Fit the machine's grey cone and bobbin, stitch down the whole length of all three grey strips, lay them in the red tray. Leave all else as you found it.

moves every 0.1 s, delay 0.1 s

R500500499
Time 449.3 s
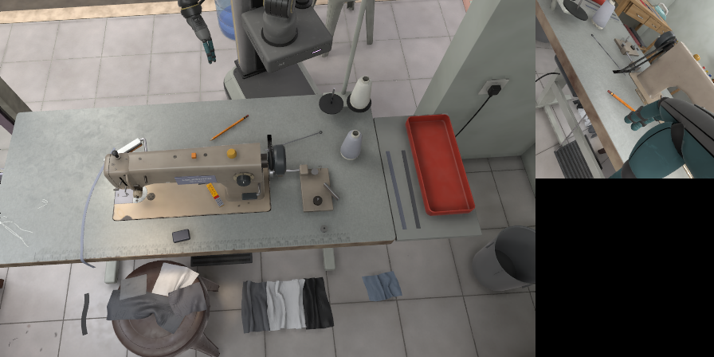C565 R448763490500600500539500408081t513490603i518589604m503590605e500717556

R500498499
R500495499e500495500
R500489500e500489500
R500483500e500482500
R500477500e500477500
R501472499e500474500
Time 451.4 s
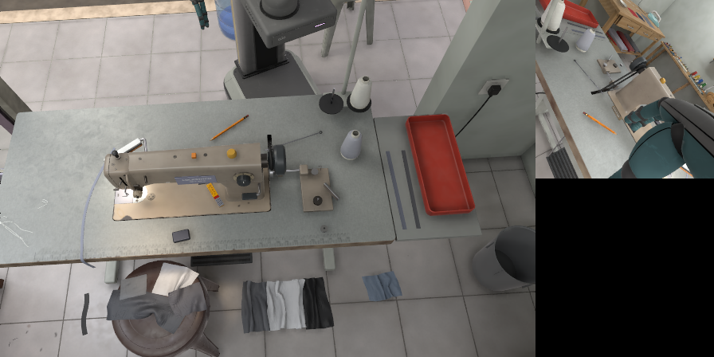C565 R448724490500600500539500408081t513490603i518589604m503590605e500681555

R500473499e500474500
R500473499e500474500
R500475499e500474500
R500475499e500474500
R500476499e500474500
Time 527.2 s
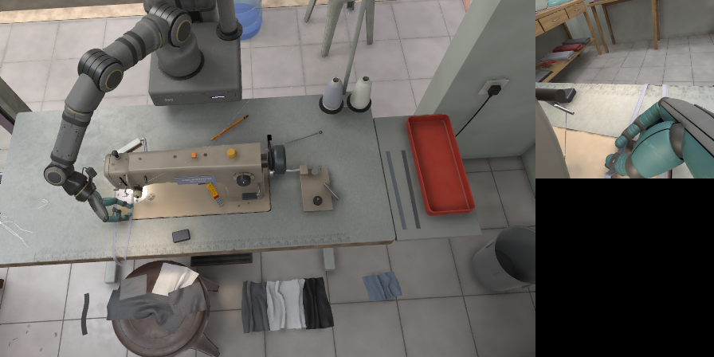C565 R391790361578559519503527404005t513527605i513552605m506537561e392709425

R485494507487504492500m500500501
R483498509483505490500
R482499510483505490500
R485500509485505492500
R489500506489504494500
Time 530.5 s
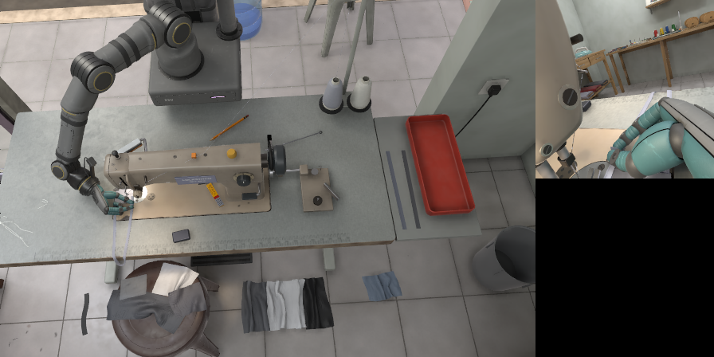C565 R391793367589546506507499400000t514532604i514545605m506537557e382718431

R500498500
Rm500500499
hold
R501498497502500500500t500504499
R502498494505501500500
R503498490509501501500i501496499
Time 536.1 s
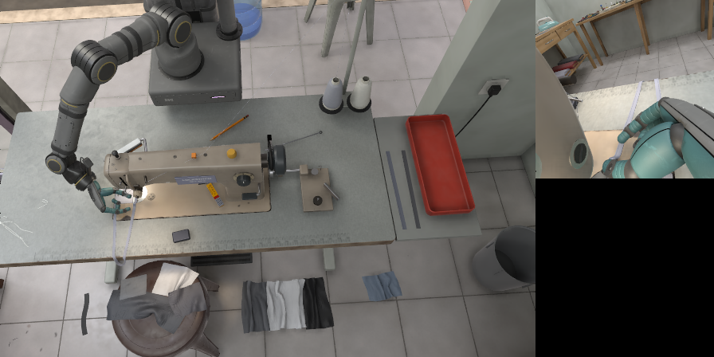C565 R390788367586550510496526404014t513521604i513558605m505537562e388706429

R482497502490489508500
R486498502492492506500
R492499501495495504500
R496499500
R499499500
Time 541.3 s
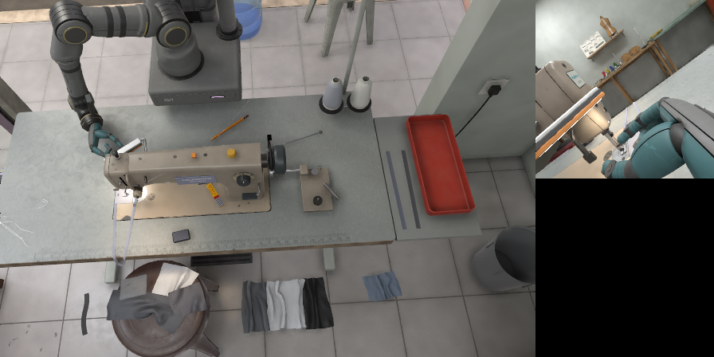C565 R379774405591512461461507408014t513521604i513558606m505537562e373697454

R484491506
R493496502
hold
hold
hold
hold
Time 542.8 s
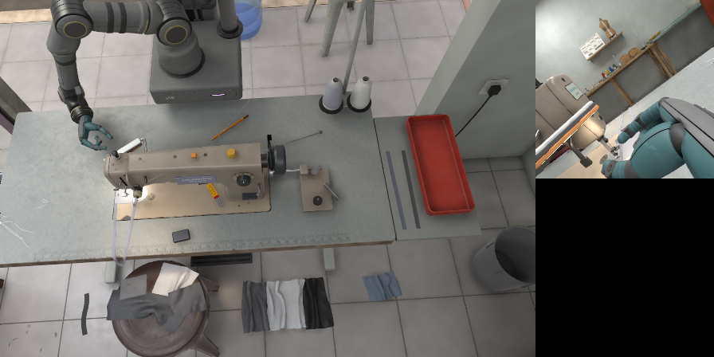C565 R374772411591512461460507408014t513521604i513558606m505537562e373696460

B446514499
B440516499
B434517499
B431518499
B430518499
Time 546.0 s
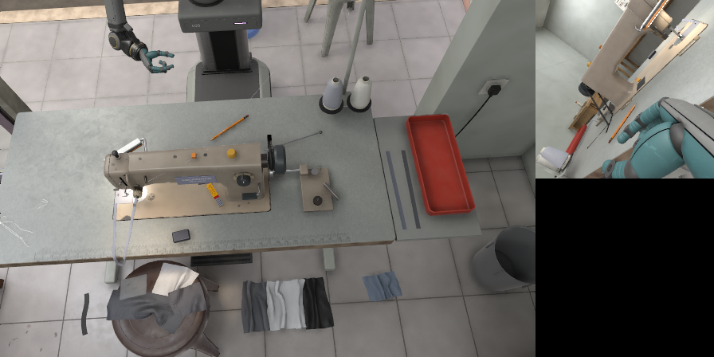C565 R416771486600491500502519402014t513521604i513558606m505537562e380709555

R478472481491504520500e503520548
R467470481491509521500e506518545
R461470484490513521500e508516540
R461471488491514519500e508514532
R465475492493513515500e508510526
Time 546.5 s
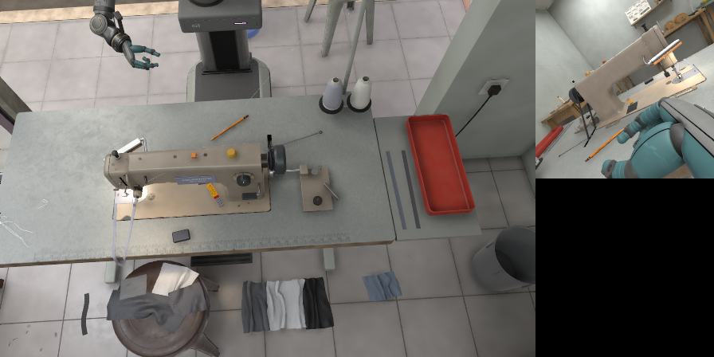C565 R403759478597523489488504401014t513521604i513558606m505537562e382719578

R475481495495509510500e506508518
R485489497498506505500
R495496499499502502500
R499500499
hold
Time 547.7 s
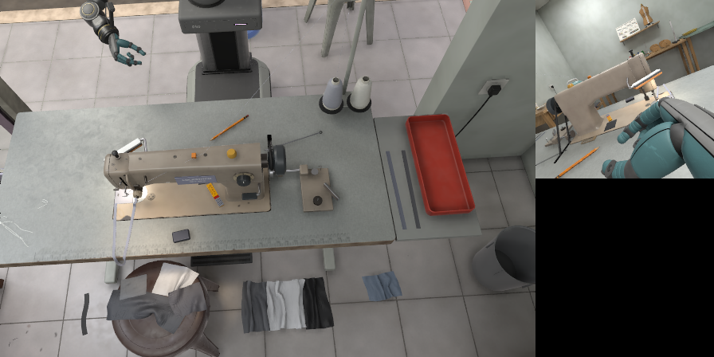C565 R396757477593531480479498402014t513521604i513558606m505537562e383723582

R500529500e500528500
R500533499e500531499
R500533499e500531499
R501530499e500530500
R500529499e500529500
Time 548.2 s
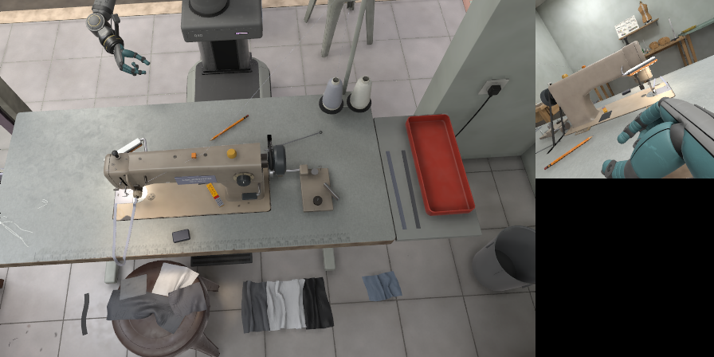C565 R396769477593530480479498402014t513521604i513558606m505537562e383734582

R500528499e500528500
R500528499e500528500
R500528499e500528500
R500528499e500528500
R500528499e500528500
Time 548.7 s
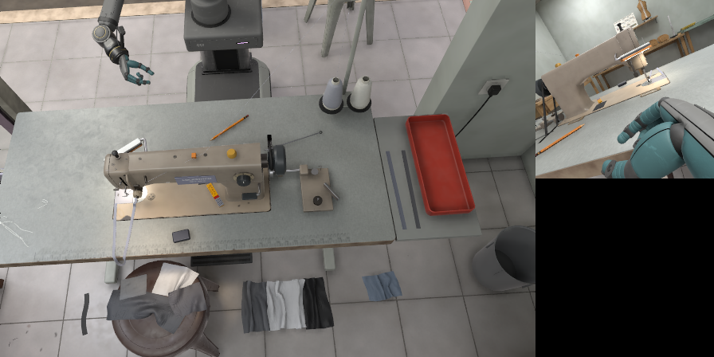C565 R396782477593531480479498402014t513521604i513558606m505537562e383747582

R501528500e500528500
R501526500e500527500
R500525500e500526500
R500525499e500525500
R500525499e500525500
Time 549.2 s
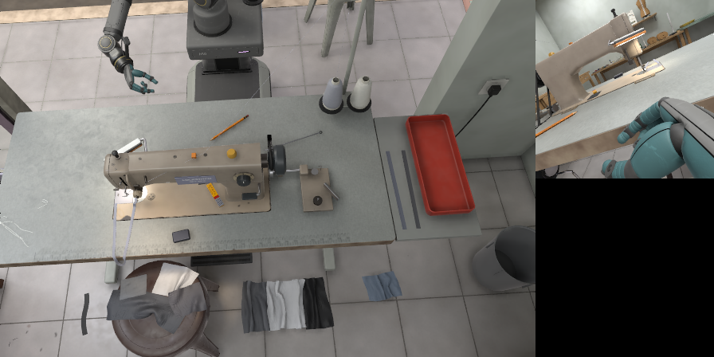C565 R396793477593531480479498402014t513521604i513558606m505537562e383758582

R501525499e500525500
R500525499e500525500
R500525499e500525500
R500525499e500525500
R500525500e500525500
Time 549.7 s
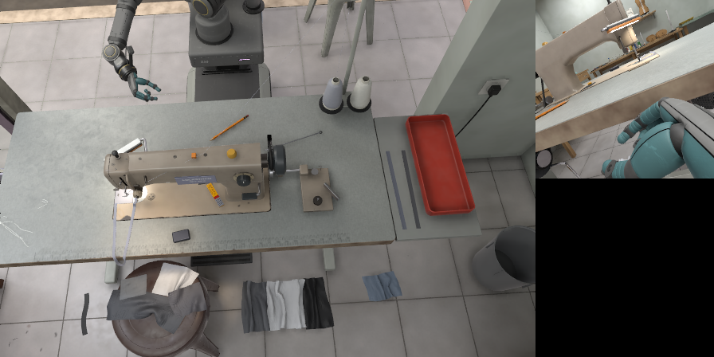C565 R396804477593531480479498402014t513521604i513558606m505537562e383769582

R500525500e500525500
R500524500e500525500
R500520499e501522501
R501515499e501519502
R501509499
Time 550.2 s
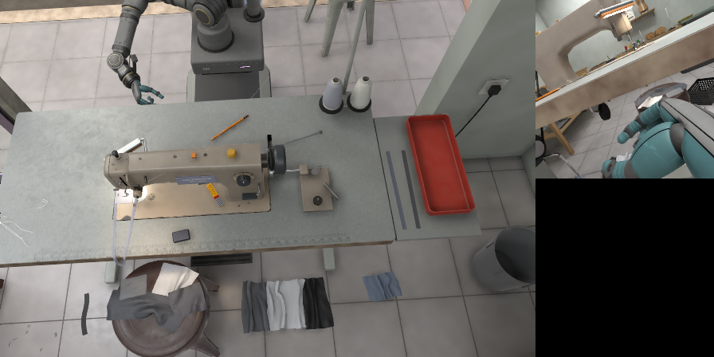C565 R396815477593531480479498402014t513521604i513558606m505537562e383781582

hold
R500502500
hold
hold
hold
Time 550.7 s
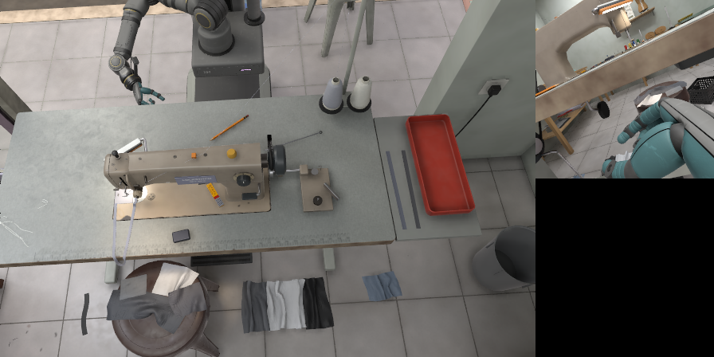C565 R396817477593531480479498402014t513521604i513558606m505537562e383783582

hold
R500502499e500502500
R500506499e500506500
R500512499e500512500
R500518499e500518500
R500524499e500523500
R500529500e500527500
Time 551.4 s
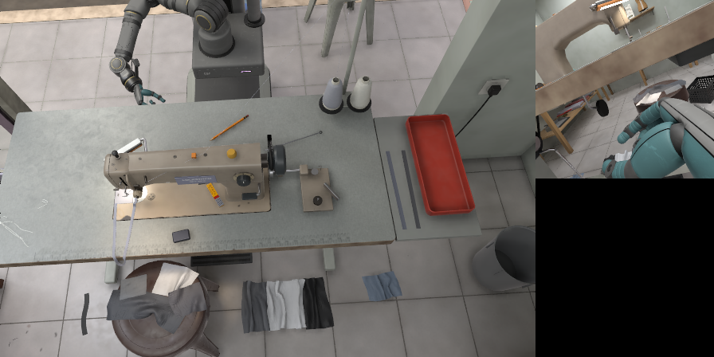C565 R396820477593531480479498402014t513521604i513558606m505537562e383786582

R500533500e500530500
R500532500e500531500
R500531499e500530500
R501530499e500529500
R501529499e500529500
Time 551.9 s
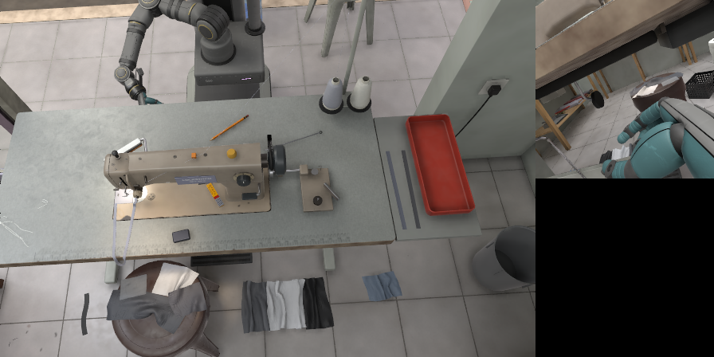C565 R396833477593531480479498402014t513521604i513558606m505537562e383799582

R500528500e500529500
R500528500e500528500
R500527500e500527500
R500527499e500527500
R500527499e500527500
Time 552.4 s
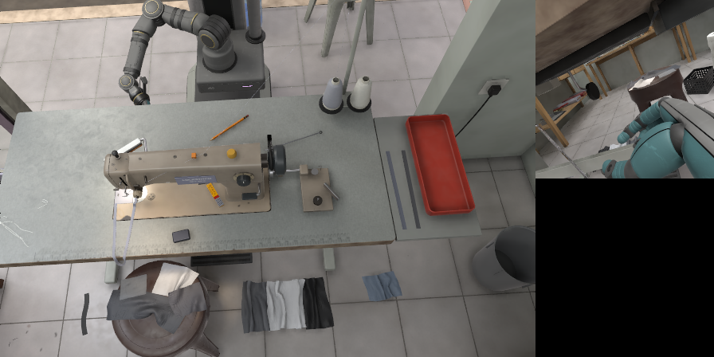C565 R396846477593531480479498402014t513521604i513558606m505537562e383811582

R500528499e500528500
R500528500e500528500
R500527500e500528500
R500526500e500527500
R500526499e500526500
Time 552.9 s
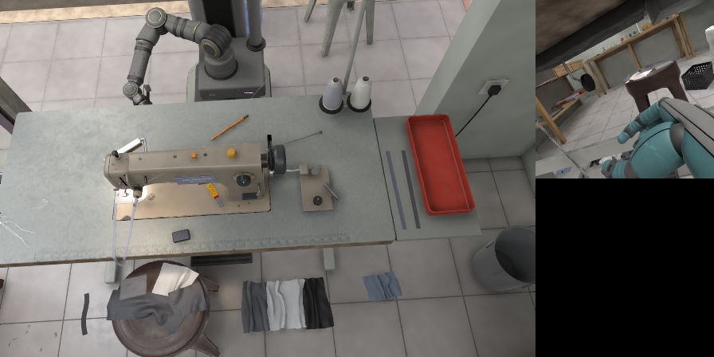C565 R396858477593531480479498402014t513521604i513558606m505537562e383823582

R501526499e500526500
R501527499e500526500
R500527500e500527500
R500526500e500527500
R500525500e500527500
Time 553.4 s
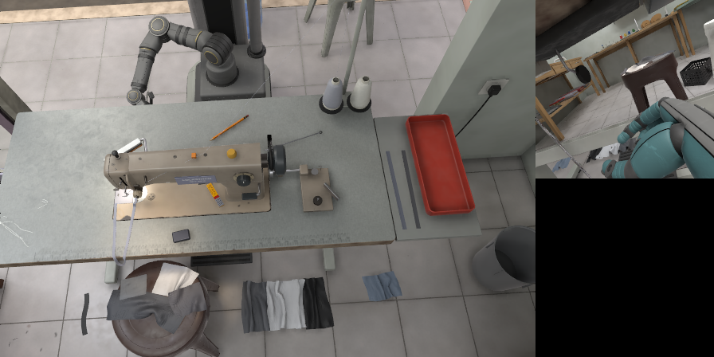C565 R396869476593531480479498402014t513521604i513558606m505537562e383834582

R500523500e501524500
R500520500e501522501
R500514499e501516502
R500508499
hold
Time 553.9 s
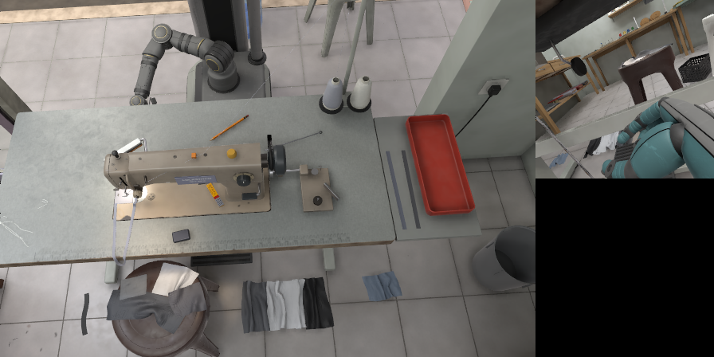C565 R396878477593531480479498402014t513521604i513558606m505537562e383844582

hold
hold
hold
B501500500
B508502500
B519504500
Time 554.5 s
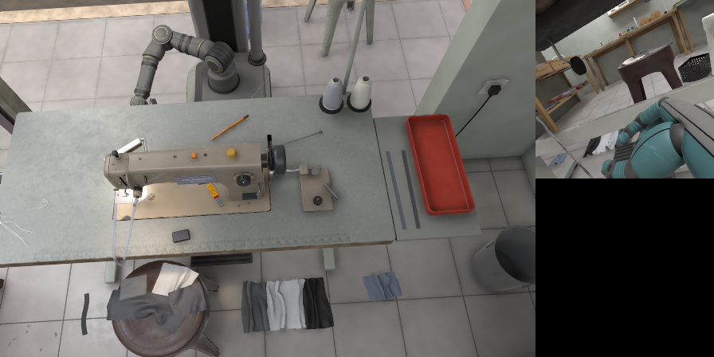C565 R396879476593531480479498402014t513521604i513558606m505537562e383845581

B531507500
B542510501
B552512501
B561514501
B566515501
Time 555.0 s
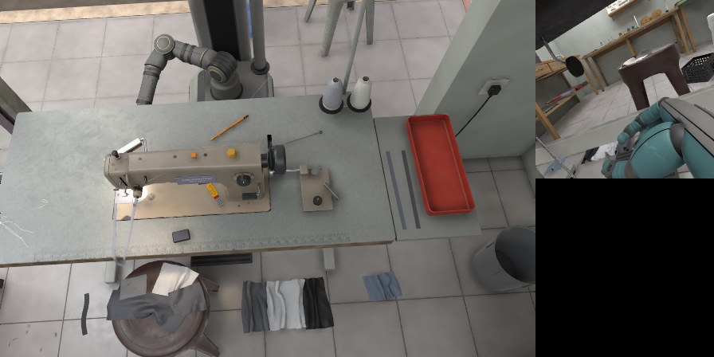C565 R401879460593531480479498402014t513521604i513558606m505537562e388845566

B569516501
B570516501
B569515501
B565514501
B558513501
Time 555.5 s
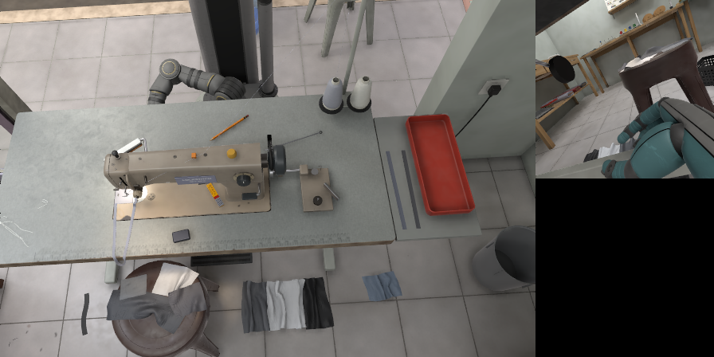C565 R410879426593531480480498402014t513521604i513558606m505537562e397845532

B550512500
B540509500
B529506500
B517504501
hold
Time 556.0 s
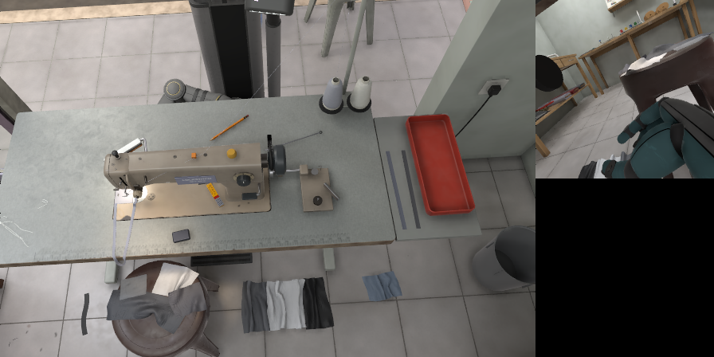C565 R417879403593531480480498402014t513521604i513558606m505537562e403845509

hold
hold
hold
hold
R508498491501497498500t500501500i500497499
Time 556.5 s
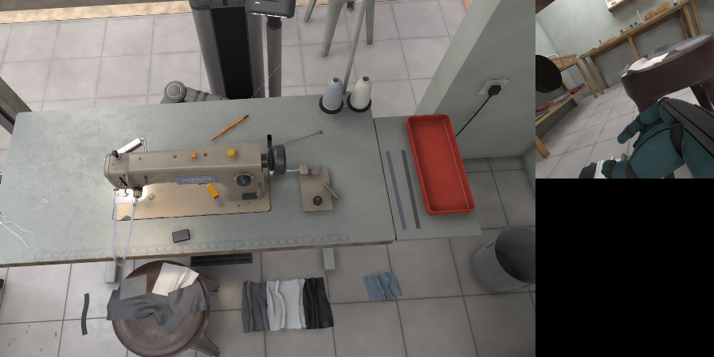C565 R418879402593531480480498402014t513521604i513558606m505537562e404845507

R518495481503494495500t500505499i500493498m500500499
R530492468504489491500t500501500i500498499m499500500
R539490459506486489500t500504499i500496499m500500499
R545489453506484487500t500503500i500497500m500500497
R549489451507484487500
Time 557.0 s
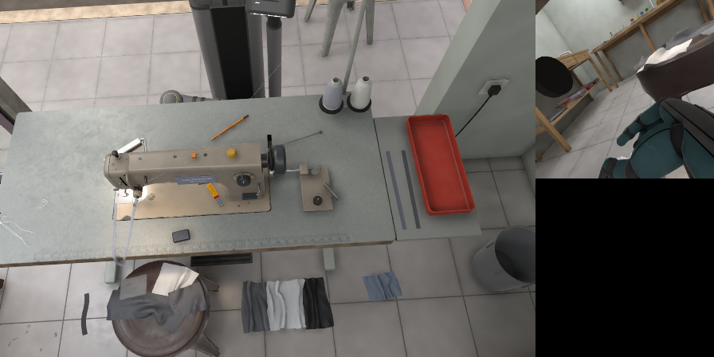C565 R430876389598520497496506400008t513524604i513553604m505537561e399846491

R552492453508485486500t500498501i500504501m500500501
R554495455510486486500m500500502
R557500460513488486500
R559504465515490486500t500498500m500500502e513515449
R561508472518493486500m500500501
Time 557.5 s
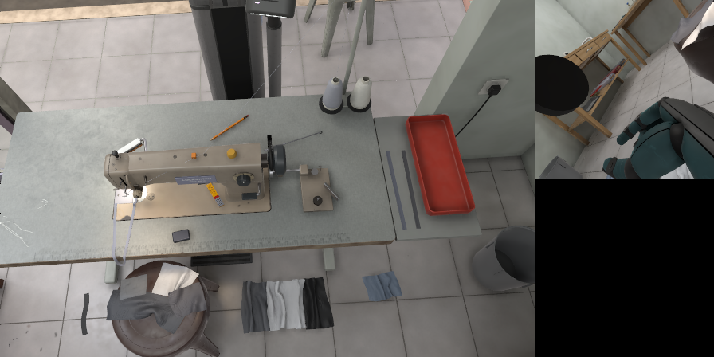C565 R453873371598497519519520404011t513523604i513556605m505537562e401850463

R560512477519495487500
R560514481520496488500
R559516484520497489500
R558516485520497489500
R556514486520497489500
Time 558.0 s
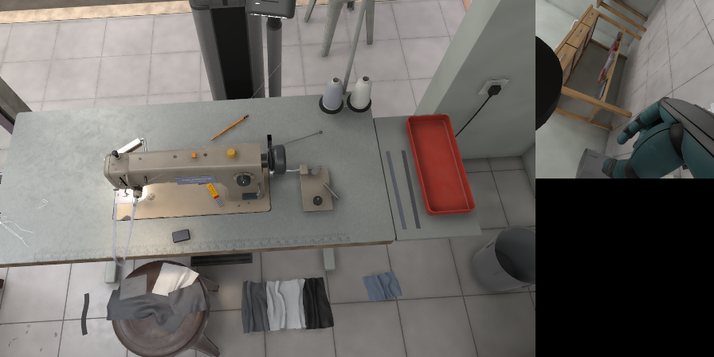C565 R476878364595476522530540413012t513522604i513556605m505537562e407855451

R553510486520496488500
R550505487520496488500
R544498487518495486500
R539492488517495485500
R532485488515494484500
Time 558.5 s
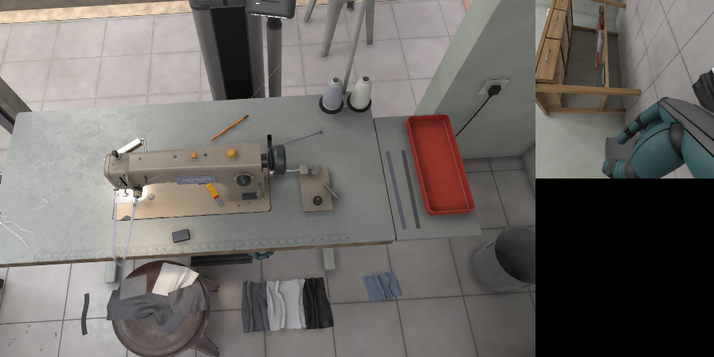C565 R497880358586453518545555430012t513522604i513556605m505537562e417860438

R527479489515493483500
R522475490513493482500
R519473491513493481500
R517472491512493481500
R517472491513492481500
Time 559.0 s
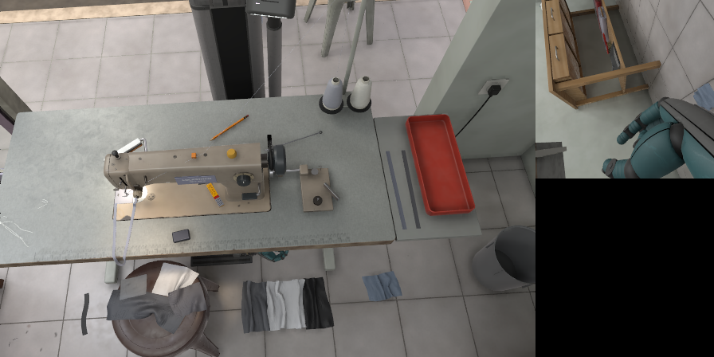C565 R508868353567427513568553449012t513522604i513556605m505537562e428864429

R517472492513492481500
R517472492513493481500
R517472492512493481500
R517472492512493482500e522509493
R517472492512492481500
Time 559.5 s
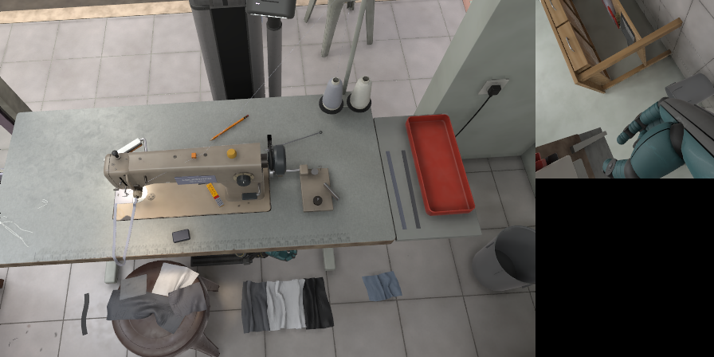C565 R514857349545411505584541464012t513522604i513556605m505537562e436866426

R517472492513492481500
R518472492513493481500e523497490
R518471492513493482500e521496492
R518470493512493482500
R518469492512492481500
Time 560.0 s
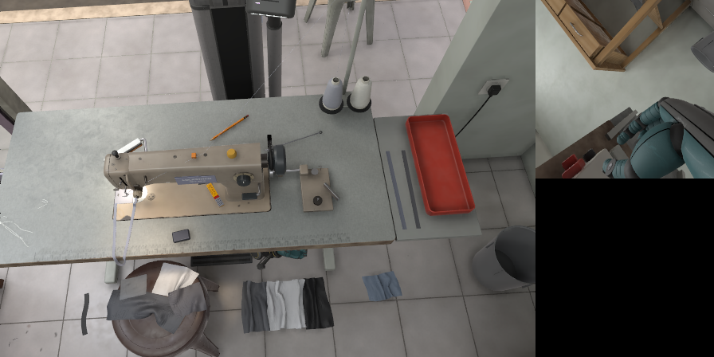C565 R521845345520402492596521481012t513522604i513556605m505537562e446867422

R517470492512493481500
R517470493512493482500
R514471494510495486500
R510471496507496490500
R505471497504498494500
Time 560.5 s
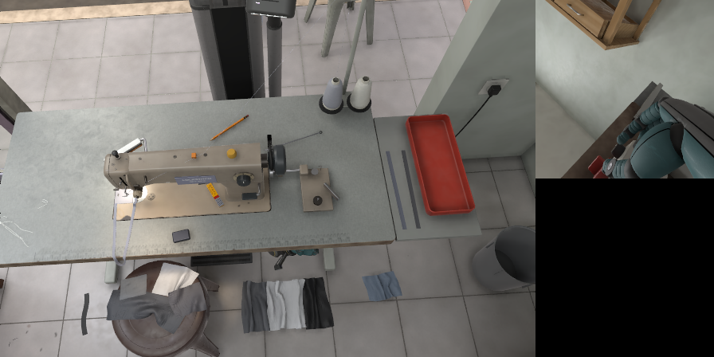C565 R527832341496403476600498492012t513522604i513556605m505537562e456867420

R502471499
R500473500
R497477500
R493485500
R489494499
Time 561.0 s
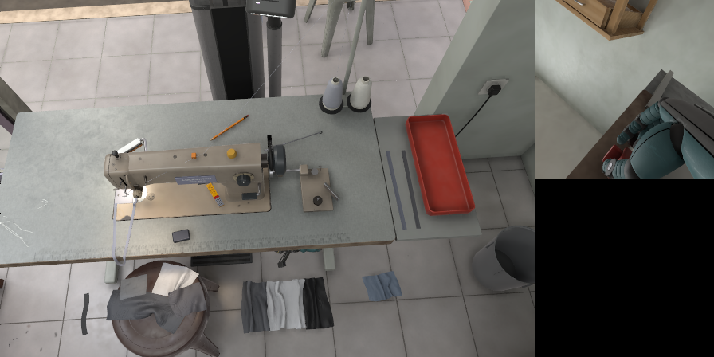C565 R528821341493404474600495493012t513522604i513556605m505537562e456863419

R488501499
R488504499
R489506499i500498500
R490507499i500495499
Ri501491499
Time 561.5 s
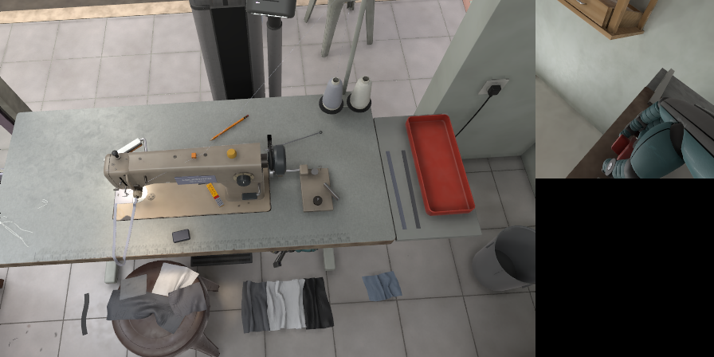C565 R524821341493404474600495494016t513522604i512564606m505537562e453863419

R495503500500500500500i501489498
Ri501489498
Ri501488498
Ri501487498
Ri502487498
Ri502486497
R497501499i502485497
R497512498i502485497
